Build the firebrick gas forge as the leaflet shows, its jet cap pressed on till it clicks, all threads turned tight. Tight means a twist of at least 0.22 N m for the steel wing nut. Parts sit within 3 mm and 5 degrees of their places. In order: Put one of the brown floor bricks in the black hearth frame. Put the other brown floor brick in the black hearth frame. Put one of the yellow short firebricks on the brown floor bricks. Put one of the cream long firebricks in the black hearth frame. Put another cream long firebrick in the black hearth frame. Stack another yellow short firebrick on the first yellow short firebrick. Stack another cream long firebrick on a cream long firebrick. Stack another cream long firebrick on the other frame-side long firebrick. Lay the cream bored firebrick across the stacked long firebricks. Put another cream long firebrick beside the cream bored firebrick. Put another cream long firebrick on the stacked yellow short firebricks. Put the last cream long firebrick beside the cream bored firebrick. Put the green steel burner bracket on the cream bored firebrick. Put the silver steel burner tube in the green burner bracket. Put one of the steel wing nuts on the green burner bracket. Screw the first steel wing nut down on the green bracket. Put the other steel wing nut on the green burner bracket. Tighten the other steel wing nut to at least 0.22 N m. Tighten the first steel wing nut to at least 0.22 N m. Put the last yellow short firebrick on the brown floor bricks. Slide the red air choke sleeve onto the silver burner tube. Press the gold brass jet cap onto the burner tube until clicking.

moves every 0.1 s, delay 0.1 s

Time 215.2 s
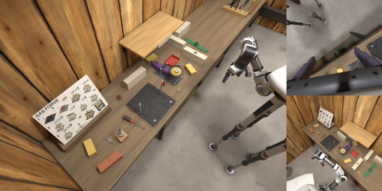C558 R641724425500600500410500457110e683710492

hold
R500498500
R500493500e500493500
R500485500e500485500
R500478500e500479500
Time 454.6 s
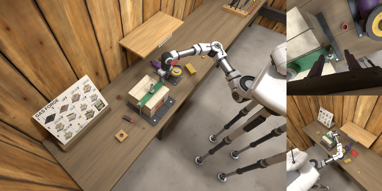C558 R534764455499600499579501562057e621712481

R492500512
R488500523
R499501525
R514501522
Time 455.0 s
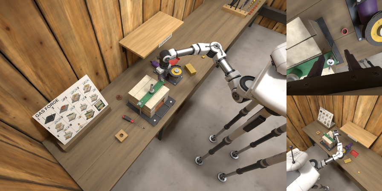C558 R532764463499600499579501562057e621712481

R522500514
R523499503
R525500485
R525500470
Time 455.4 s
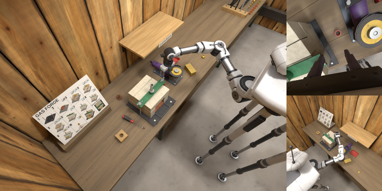C558 R541764464498600500579502562057e630712485

R515500468
R499500474
R484501481
R475501486
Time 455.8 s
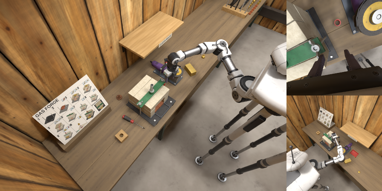C558 R543764453499600500579501562056e628710484

R472500500
R473500515
R480501526
R489501529
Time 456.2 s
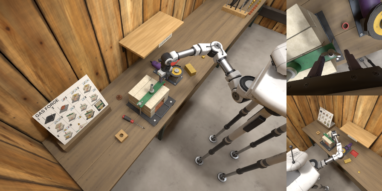C558 R532764457499600499579501562057e619711481

R504500528e508504505
R517500524e518503509
R522500514e523502510
R523500502
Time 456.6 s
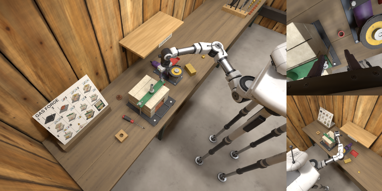C558 R537764466499600499579501562057e626713484

R525500483
R525500469
R513500468
R497500474
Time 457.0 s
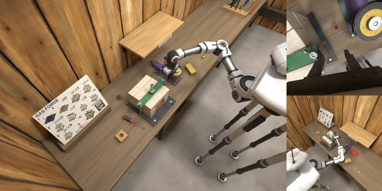C558 R545764457498600500579501562056e632711485

R483500480
R476500487
R473500502
R473501518
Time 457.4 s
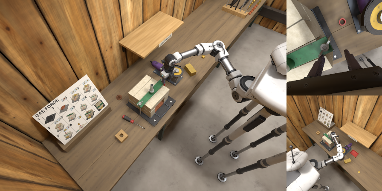C558 R537764452499600499578501562057e622711482

R480501527
R489501529
R505500527
R519500523
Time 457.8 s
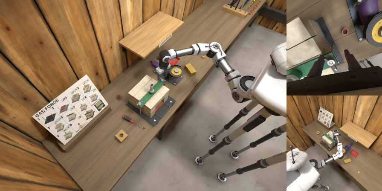C558 R532765463499600499579501562057e621713482

R524500513
R523500500
R523500482
R523500468
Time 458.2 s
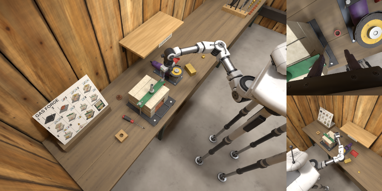C558 R542765464498600500579501562057e630712485

R512499467
R496499474
R482501481
R476501488
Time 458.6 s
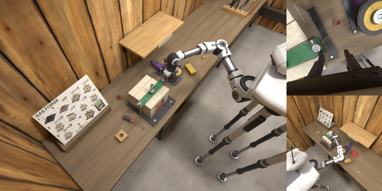C558 R542765452499600500579501562056e627710484

R473501504
R473501520
R480501528
R491501528
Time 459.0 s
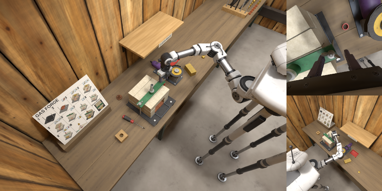C558 R532765458499600499579501562057e619712481

R507500525e511505506
R520500522
R524500511
R523499498
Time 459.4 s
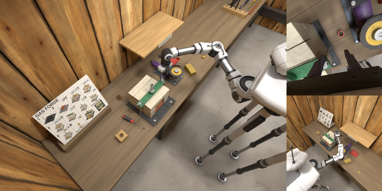C558 R537765466499600499579501562057e626713484

R523499481
R522500469
R511500468
R495500474
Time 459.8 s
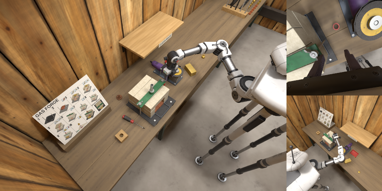C558 R545765456499600500579501562056e631711485

R481500482
R476501490
R475501506
R477501521
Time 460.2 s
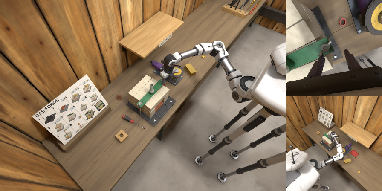C558 R536765452499600499578501562057e622711482

R486500520
R495500509
hold
hold
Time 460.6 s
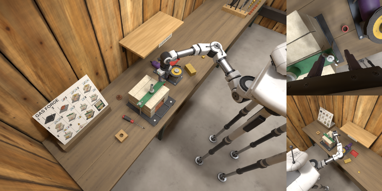C558 R533765457499600499579501562057e620712481

R500489500
R500478500500498500500
R500478499500489500500
R499486498501479500489
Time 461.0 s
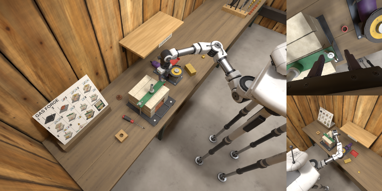C558 R533759457499600499574501567057e620709480

R499492498501472500500
R498494497500469500500
R499495497500468499500
R499497497500468499500
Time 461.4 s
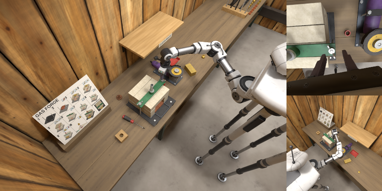C558 R532756456500600500539500592046e619710480

R499499496500469500500
R499501496500471500500
R499502497500476500500
R499503499500482500500
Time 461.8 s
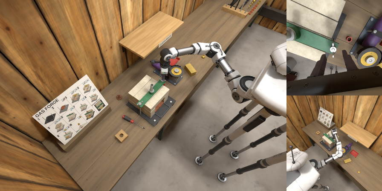C558 R532756454500600500498500600046e617711480

R500502500500490500500
hold
hold
R500501499500507500500
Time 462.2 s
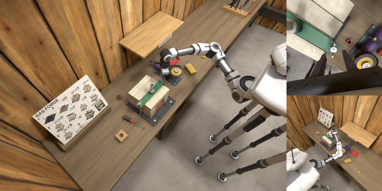C558 R532756454500600500489500599046e617712480

R500502499500514500500
R500502499500516500500e498502500
R500502500500516500500
R499503500500515500500
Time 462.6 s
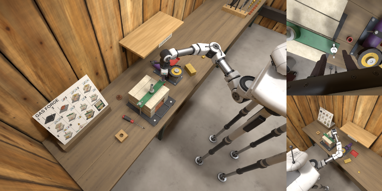C558 R532757454500600500510500599046e617712480

R500504499500515500500
R500507499500511500500
R500512500500507500500
R500515500
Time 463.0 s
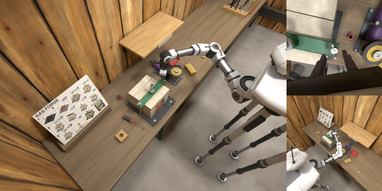C558 R532760454500600500527500596046e617713480

R500516500
R500514500
R500510500
R500505500
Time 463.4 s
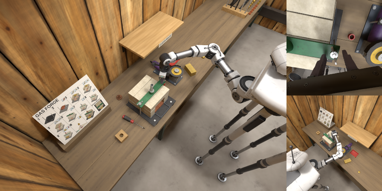C558 R532766454500600500527500596046e618716481

hold
hold
R500500499500501500460
R500500499500501500460
R500500500500500500460
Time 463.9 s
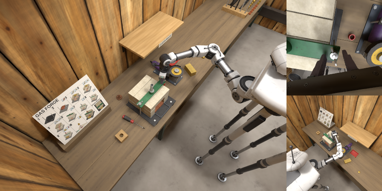C558 R532766454500600500528500596046e618716481

hold
R500500500500500500463
R500500500
hold
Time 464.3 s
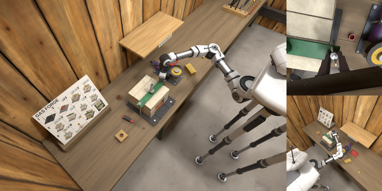C558 R532766454500600500528500596021e618716481

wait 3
R500500500500522500500
R500500500500544500500
R500500500500553500500
R500500500500552500500
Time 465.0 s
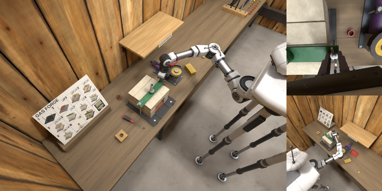C558 R532766454500600500564500577021e618713480

R500500500500544500500
R500500500500534500500
R501500501500528499500
R501500501500527499500
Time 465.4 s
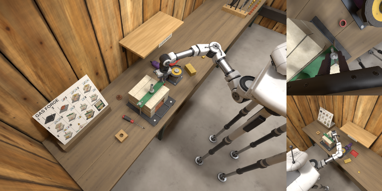C558 R531766454500600500596500528021e618711480

R501500501500527499500
R501500501501526500500
R501500500501520500500
R501500500500513499500
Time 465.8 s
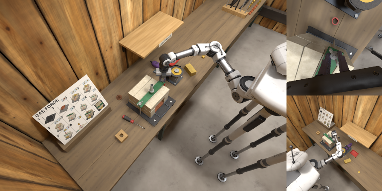C558 R531766454499600500600501490020e618708479

R501500500500510499500
R502500500500509500500
R502500500500509500500
R502500500500509499500e501502501
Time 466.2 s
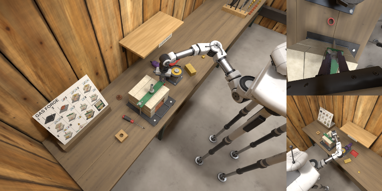C558 R531766454499600500597501476020e619708479

R502500500500509499500
R502500500500509499500
R502500500500509499500
R502500500500509499500
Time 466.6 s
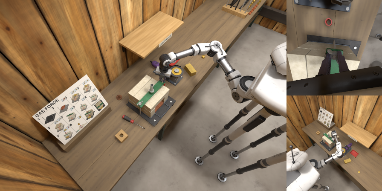C558 R531766454499600500593501464020e618708479

R502500500500510499500
R502500500500510499500
R502500500500509499500
R502500500500509499500
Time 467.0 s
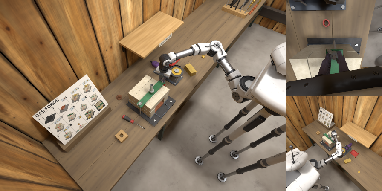C558 R531766454499600500587500451020e618707479

R502500500500510499500
R502500500500510499500
R502500500500510499500
R500500500500497500500
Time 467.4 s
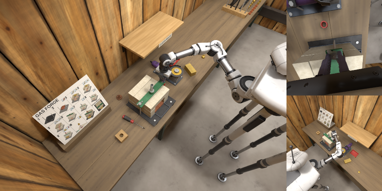C558 R531766454500600500580500441020e618706478

hold
hold
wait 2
R500500499500500500514
hold
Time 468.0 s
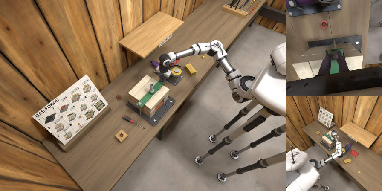C558 R531766454500600500583500444020e618706478

hold
hold
hold
hold
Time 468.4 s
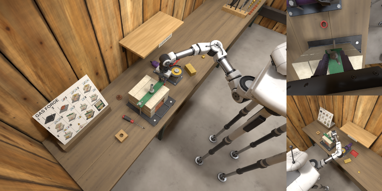C558 R531766454500600500583500444034e618706478

R500495501
R500483501
R498475499500497500500
R494476497501487500500
R488480494501477500511
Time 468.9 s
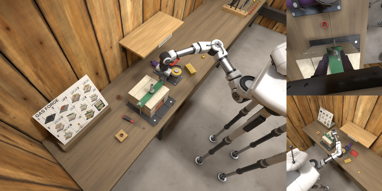C558 R531759453500600500585500447034e617703477

R481484491501471500500
R476486489501468500500
R473487488502468500500
R472488487502468500500
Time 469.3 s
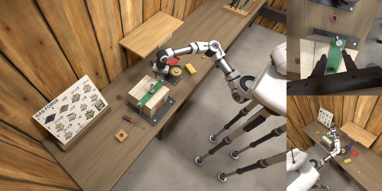C558 R522752449499600501599501488045e608703471

R472490486502467500500
R472491486502467500500
R473492485502468499500
R475493483502468499500
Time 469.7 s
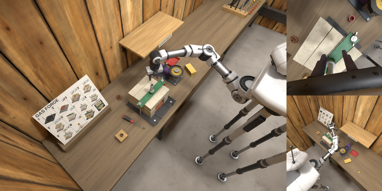C558 R510748443499600504594500535045e596704461

R476495482501467499500
R478496481501467499500
R479497479501468499500
R481499477501468499500
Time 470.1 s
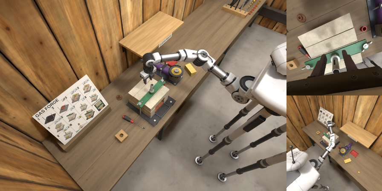C558 R501745435499600505566497575045e587705450

R484501475500467498500
R486503474500467498500
R488504473500468498500
R489505472499468498500
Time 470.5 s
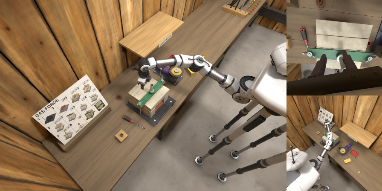C558 R494746424499600505524496597045e580707439

R491507471499467498500
R493508471498467499500
R494510471498468499500
R494511473498469499500
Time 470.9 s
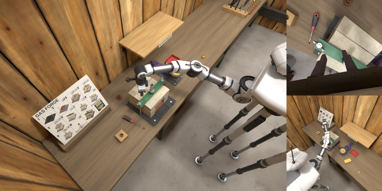C558 R491749412500600502476498597045e576710431

R494512475499470500500
R495511480499473500500
R497510487498479500500
R498508494498485500500
